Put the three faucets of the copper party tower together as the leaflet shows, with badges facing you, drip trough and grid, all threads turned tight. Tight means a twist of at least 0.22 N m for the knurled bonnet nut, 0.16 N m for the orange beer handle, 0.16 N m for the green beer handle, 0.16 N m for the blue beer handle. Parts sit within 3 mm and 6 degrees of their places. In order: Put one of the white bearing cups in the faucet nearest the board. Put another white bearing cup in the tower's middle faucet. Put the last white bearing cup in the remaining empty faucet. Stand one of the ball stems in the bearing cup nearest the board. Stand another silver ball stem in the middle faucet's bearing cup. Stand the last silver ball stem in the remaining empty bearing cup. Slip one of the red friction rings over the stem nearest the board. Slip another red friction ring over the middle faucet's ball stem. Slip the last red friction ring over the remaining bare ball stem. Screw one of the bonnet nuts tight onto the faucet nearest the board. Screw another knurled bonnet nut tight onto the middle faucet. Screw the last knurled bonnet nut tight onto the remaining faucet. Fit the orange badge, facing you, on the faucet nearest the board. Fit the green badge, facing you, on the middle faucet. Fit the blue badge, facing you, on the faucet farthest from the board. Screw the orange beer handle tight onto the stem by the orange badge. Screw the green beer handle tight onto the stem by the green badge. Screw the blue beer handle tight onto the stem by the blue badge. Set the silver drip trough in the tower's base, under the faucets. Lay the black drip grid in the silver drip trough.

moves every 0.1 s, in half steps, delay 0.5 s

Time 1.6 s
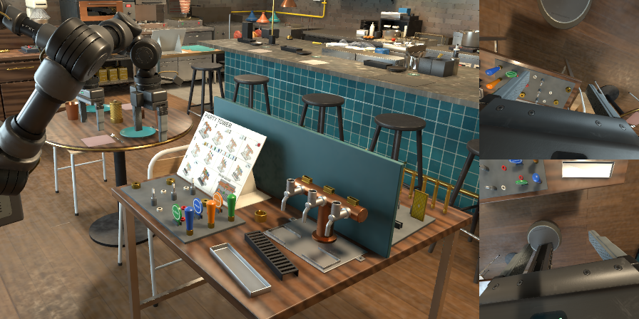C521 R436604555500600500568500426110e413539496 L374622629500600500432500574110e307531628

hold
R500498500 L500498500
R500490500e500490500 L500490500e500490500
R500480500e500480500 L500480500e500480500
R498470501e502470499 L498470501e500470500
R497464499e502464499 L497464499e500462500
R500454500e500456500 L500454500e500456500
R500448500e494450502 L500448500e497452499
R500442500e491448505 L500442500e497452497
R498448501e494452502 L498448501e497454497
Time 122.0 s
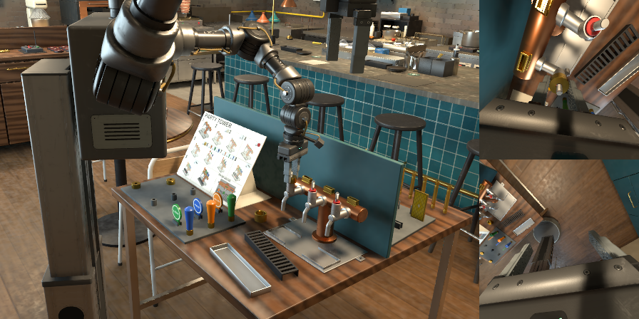C521 R539537452500600500515500401110e487472416 L540658606500600500429500429034e506551640

hold
L500500500500492500500
L500500500500450500500
L500500500500404500500
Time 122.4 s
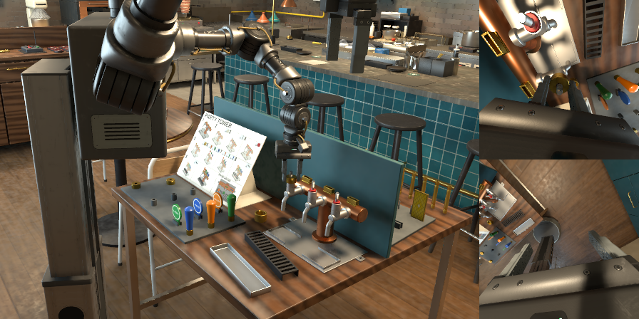C521 R539537452500600500515500401110e487472416 L540658606500600500400500505034e506551640

L501500502500376500500
L499500503500370500500
L498500501500370500500
L500500500500370500500
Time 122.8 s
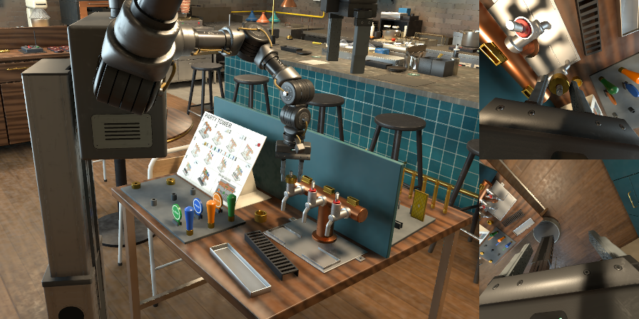C521 R540537452500600500515500401110e488472416 L540658606500600500400500508041e505552640

L500500500500370500500
L500500500500370500500
L497500499500372500500
L497500499500372500500e493516504
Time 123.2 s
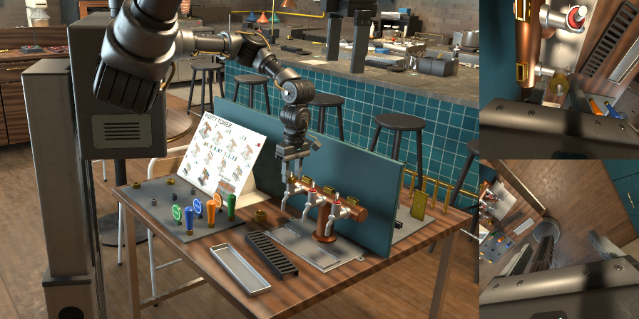C521 R540537452500600500515500401110e488472416 L540658606500600500427500432041e504556642

L500500500502370499500
L500500500502370499500e496508501
L499500498500370500500e498504501
L499500498500372500500e498502501
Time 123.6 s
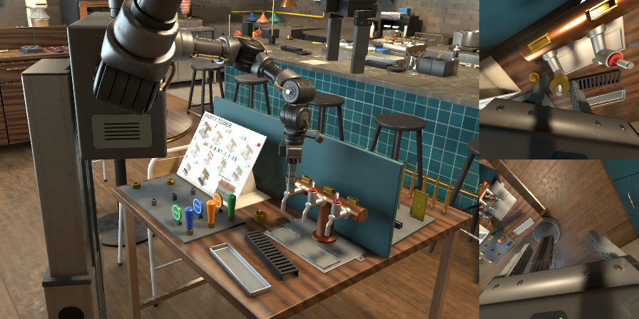C521 R539537452500600500515500401110e488472416 L540658606500600500507500400041e501562644

L500500500500372500500e500498500
L500500500500372500500
L500500500500372500500e502496499
L500500500500372500500
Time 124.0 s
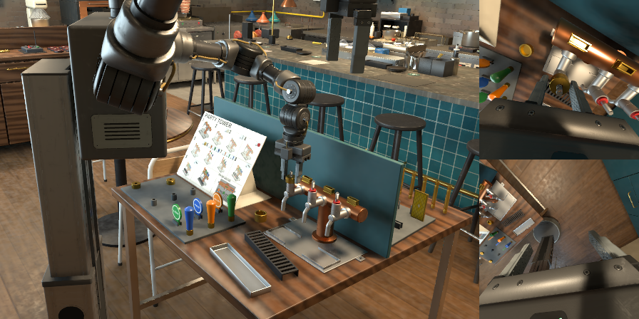C521 R540537452500600500515500401110e488472416 L540658606500600500582500443041e500565644

L502498499500372500500e502494499
L499500498498370501500e500500500
L500500500500370500500e500496500
L498500501500378500481e500498500
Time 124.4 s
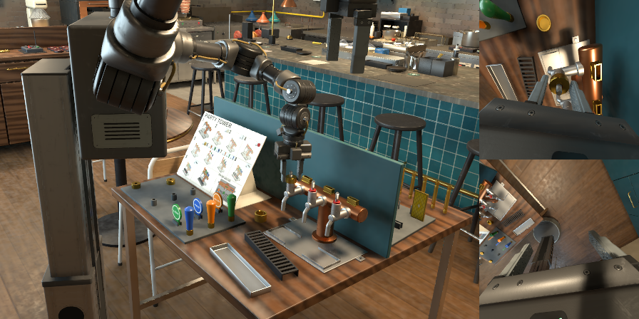C521 R539537452500600500515500401110e488472416 L540658606500600500596500528041e500565644

L500500500500420500500
L500500500500466500500
hold
L500500500500508500500
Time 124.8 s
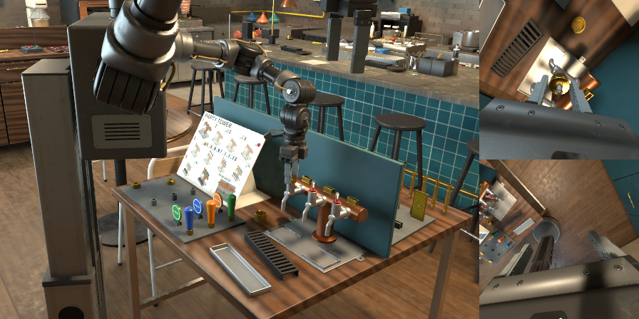C521 R540537452500600500515500401110e487472416 L540658606500600500539500592041e500565644

L500500500500550500500
L500500500500596500500
L500500500500624500500e508476497
L499500498500630500500
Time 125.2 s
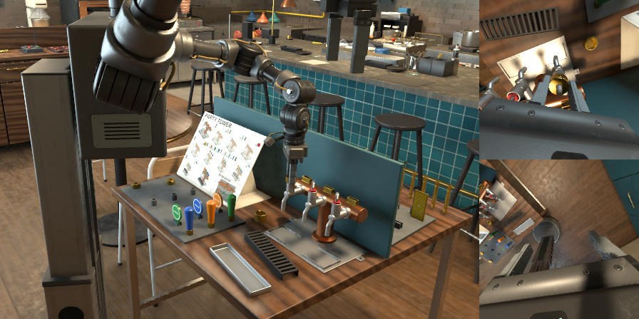C521 R539537452500600500515500401110e488472416 L540658606500600500492500600035e500565644

L499500498500628500500
L499500498500628500500e507476496
L499500498500630500500
L499500498500630500500
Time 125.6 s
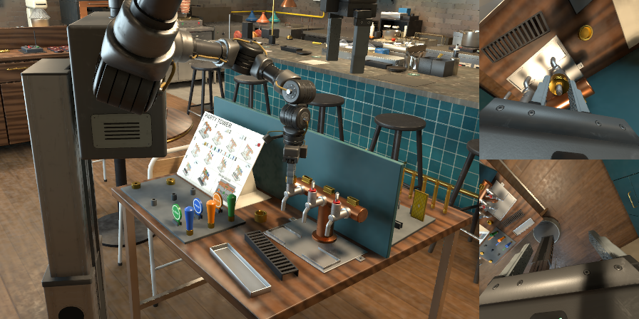C521 R539537452500600500515500401110e488472416 L540658606500600500534500594035e501564644

L497500499500630500500e511470490
L497500499500632500500
L497500499500630500500
L497500499500630500500
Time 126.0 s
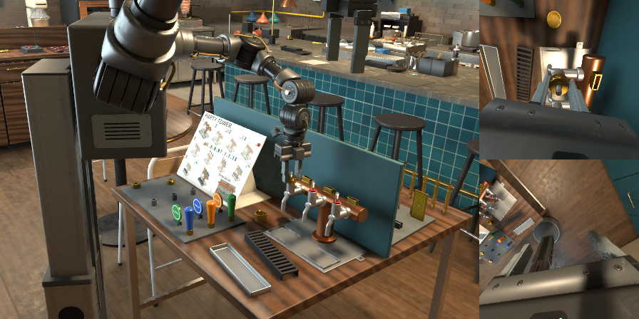C521 R540537452500600500515500401110e488472416 L540658606500600500590500543035e502559643

L498500501500630500500e506490494
L498500501500628500500e500500500
L498500501500630500500e500502500
L498500501500630500500e497506503
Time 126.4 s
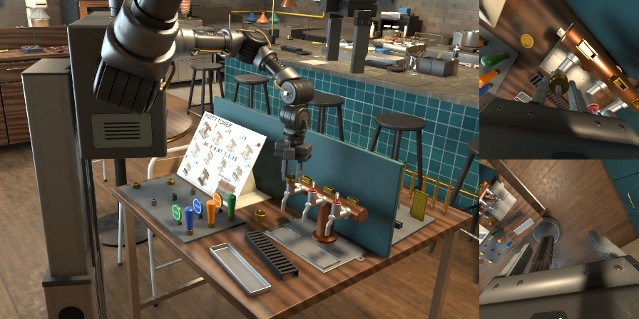C521 R540537452500600500515500401110e488472416 L540658606500600500584500446035e504554641

L498500501502628499500
L498500501500628500500e500500500
L498500501500630500500e500500500
L498500501500632500500e497504503
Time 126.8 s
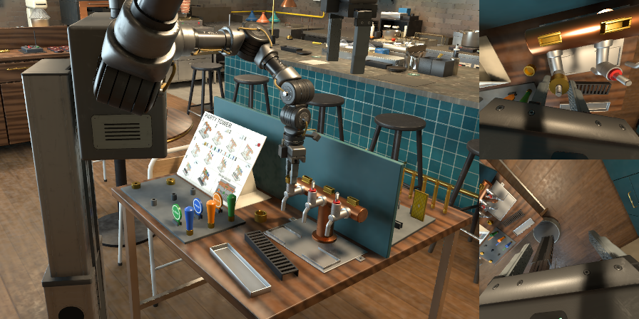C521 R540537452500600500515500401110e487472416 L540658606500600500511500401035e505551640

L498500501500630500500
L500500500500620500510e498502501
L501500502500578500507
L501500502500532500500
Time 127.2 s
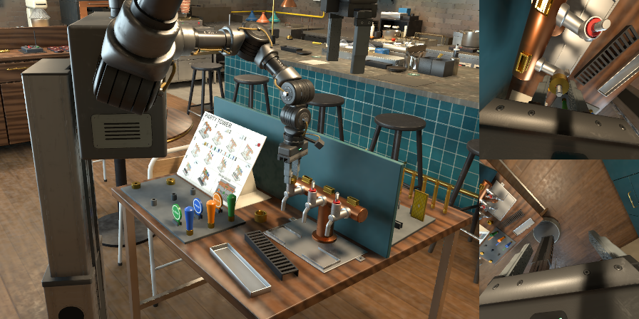C521 R540537452500600500515500401110e488472416 L540659606500600500430500429035e506551640

L500500500
hold
hold
hold
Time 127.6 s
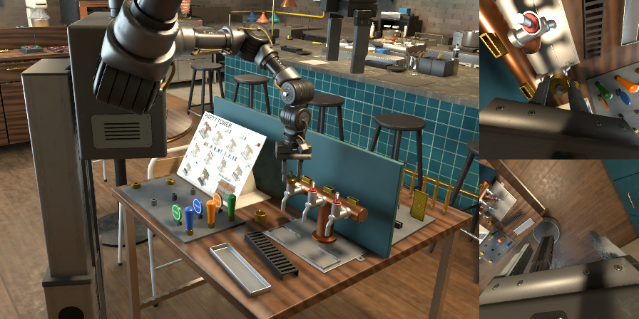C521 R539537452500600500515500401110e488472416 L540659606500600500400500506036e506551640

L500500500499452498500
L500500500499402498500
L499500503500372500500
L499500503500372500500
L498500501500370500500
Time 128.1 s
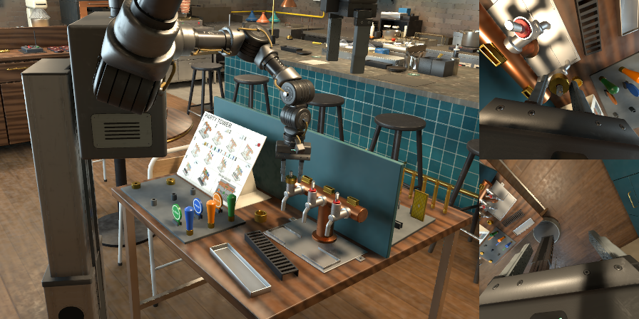C521 R540537452500600500515500401110e488472416 L540659606500600500401500512042e506552640

L498500501500370500500
L500500500500370500500
L500500500500370500500e493520504
L500500500500372500500
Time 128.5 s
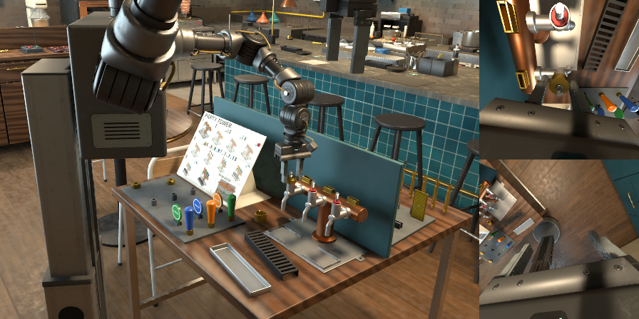C521 R539537452500600500515500401110e488472416 L540658606500600500413500450042e504555642

L497500499500372500500
L497500499500372500500
L499500498500370500500e494514502
L500500500500370500500e500500500
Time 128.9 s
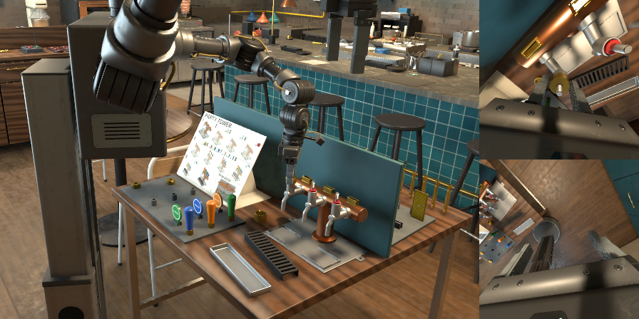C521 R540537452500600500515500401110e488472416 L540659606500600500485500401042e502561644

L500500500500370500500
L500500500500370500500e502496499
L500500500500370500500
L502498499500372500500e502492499
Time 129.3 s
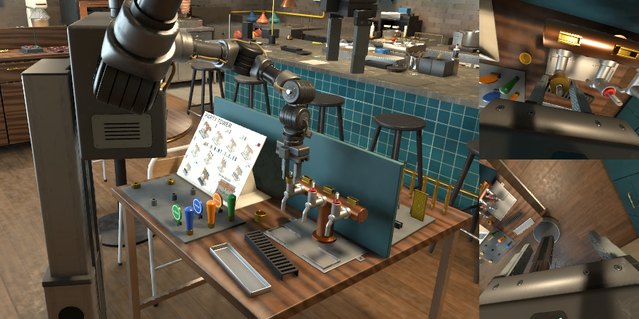C521 R540537452500600500515500401110e488472416 L540659606500600500567500426042e500565644

L499500498500370500500
L502498499500372500500e503498497
L499502498500370500500e500498500
L500500500500372500500
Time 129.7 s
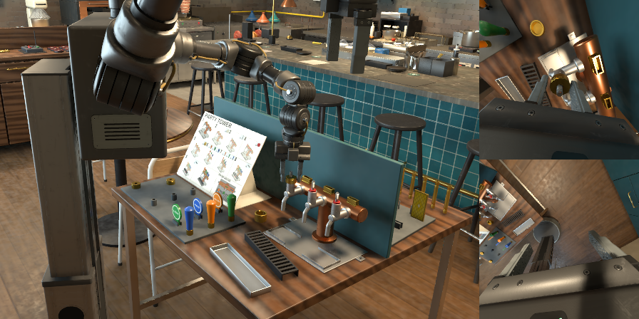C521 R540537452500600500515500401110e488472416 L540659606500600500600500506042e500566645

L498500501500378500481e502494499
L499500503500420500500
hold
hold
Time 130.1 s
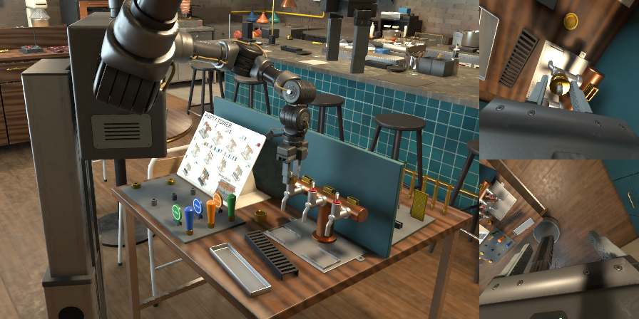C521 R539537452500600500515500401110e488472416 L540659606500600500558500581042e500566644

L502498499499508498500
L502498499500550500500
L500498500500596500500
L500498500500624500500e508476497
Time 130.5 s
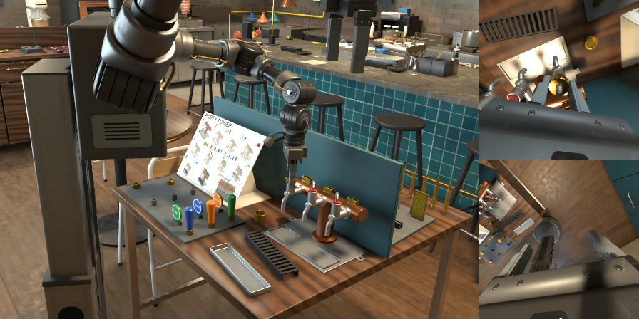C521 R539537452500600500515500401110e488472416 L540659606500600500493499600035e501565644

L499498498500628500500
L499498498500628500500
L499498498500630500500e510474492
L499498498500630500500
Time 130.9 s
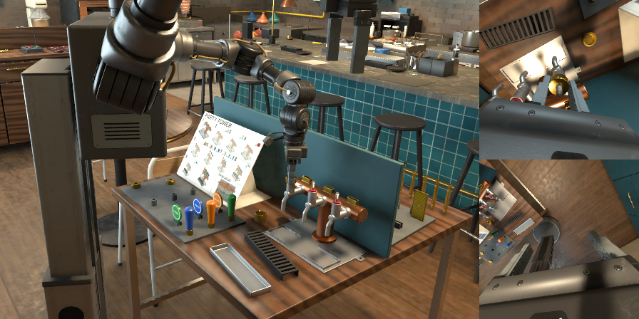C521 R539537452500600500515500401110e488472416 L540659606500600500514500599035e501565644

L499498498500630500500
L497498499500630500500e513476489
L497498499500630500500
L497498499500630500500
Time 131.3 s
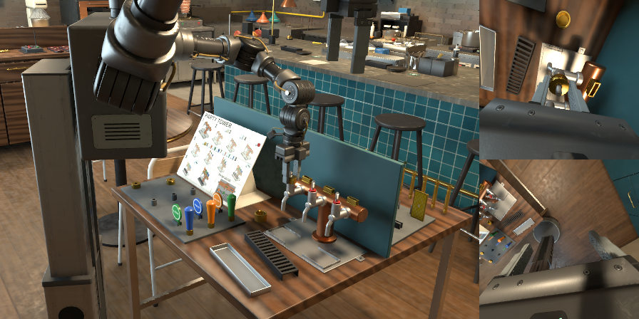C521 R540537452500600500515500401110e488472416 L540659606500600500585500553035e502561644

L497498499500630500500
L497498499502630499500e508488491
L497498499502628499500e503502497
L497498499502628499500
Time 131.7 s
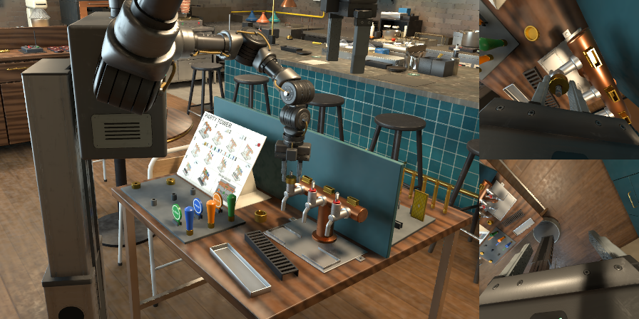C521 R540537452500600500515500401110e488472416 L540659606500600500597500478035e504555642

L498498501500630500500e502502499
L498498501502630499500
L498498501502630499500e500502500
L498498501502628499500e500502500
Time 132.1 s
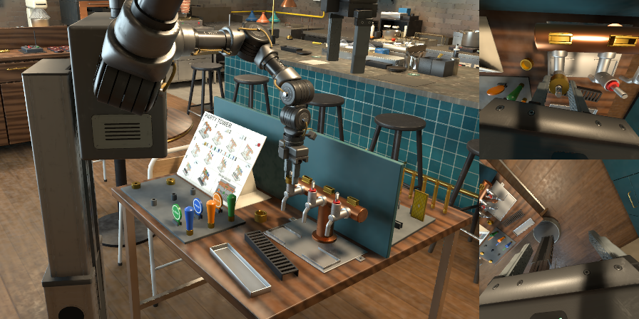C521 R540537452500600500515500401110e487472416 L540659606500600500533500405035e505551640

L498498501502628499500e500504500
L498498501502630499500e498498501
L499498503502620499510e500502500
L501498502502580499507
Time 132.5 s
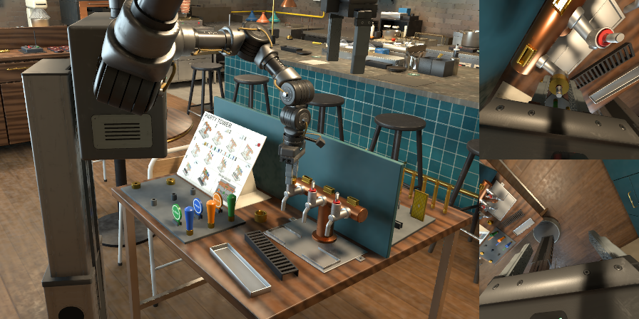C521 R540537452500600500515500401110e488472416 L540659606500600499447500416035e506551640

hold
L500500500
L498500501500492500500
L500500500500452500500
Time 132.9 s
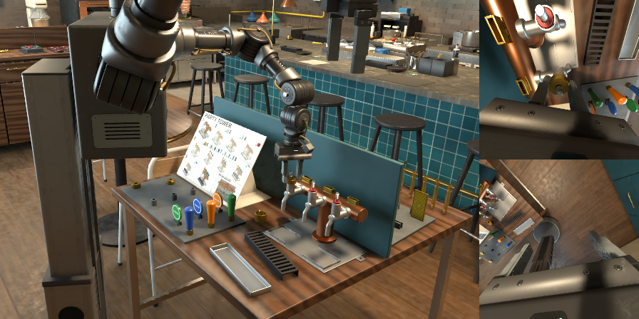C521 R540537452500600500515500401110e488472416 L540659606500600500401500488035e506552640

L500500500500404500500
L498500501500376500500
L498500501500372500500
L498500501500370500500
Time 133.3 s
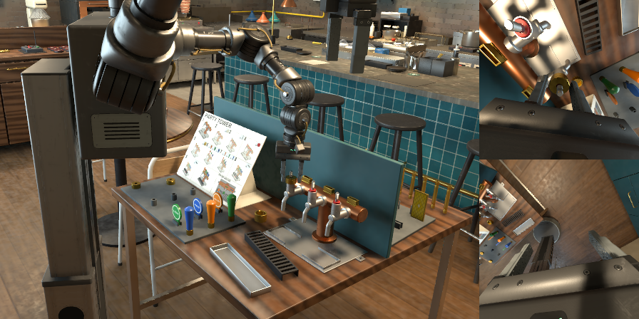C521 R539537452500600500515500401110e488472416 L540659606500600500401500512042e506552640

L500500500500370500500e492522507
L500500500500370500500
L499500498500372500500
L497500499500370500500
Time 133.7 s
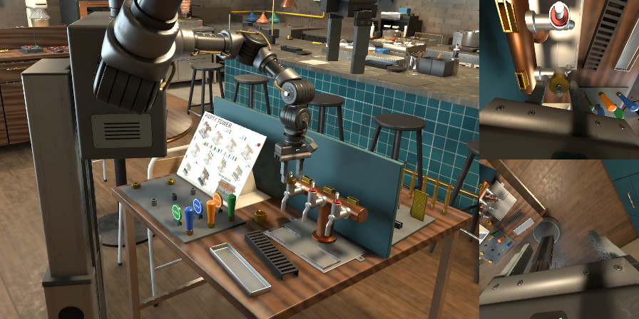C521 R540537452500600500515500401110e488472416 L540659606500600500408500460042e504555642

L500500500502370499500
L500500500500372500500e494518502
L500500500500370500500
L500500500500370500500e498506501
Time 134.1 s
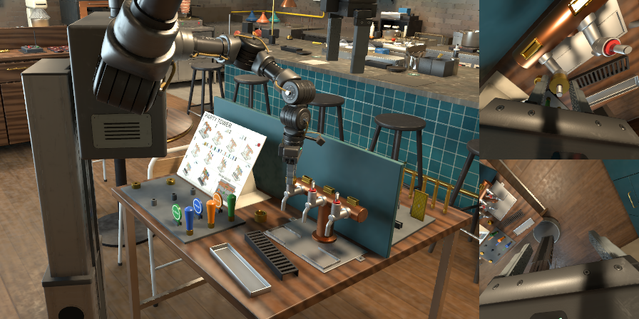C521 R540537452500600500515500401110e488472416 L540659606500600500484500401042e502560643

L499502498500370500500e498506501
L500500500500372500500e502498499
L498500501500372500500e502496499
L500498500500370500500
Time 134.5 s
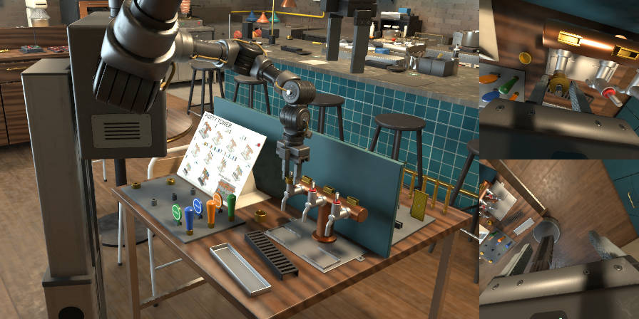C521 R539537452500600500515500401110e488472416 L540659606500600500567500426042e500565644

L499500498500372500500e503498497
L500500500500372500500
L502498499500372500500e502494499
L500500500500370500500
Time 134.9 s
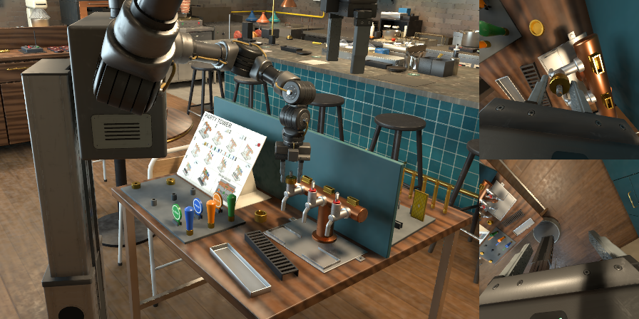C521 R540537452500600500515500401110e488472416 L540659606500600500600500506042e500566644

L500498500500380500481e498506501
L498500501500420500500
L500500500500466500500
hold
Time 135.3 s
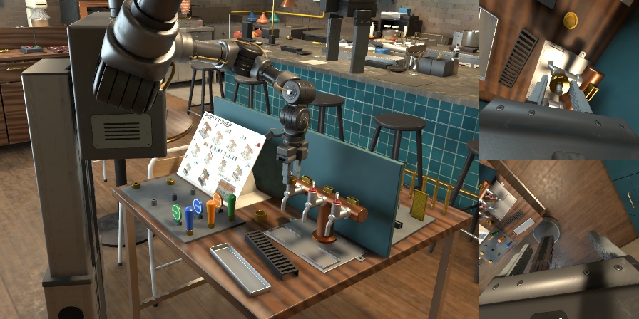C521 R539537452500600500515500401110e488472416 L540659606500600500558500582042e500566644

hold
hold
L500500500498550501500
L499500498500598500500
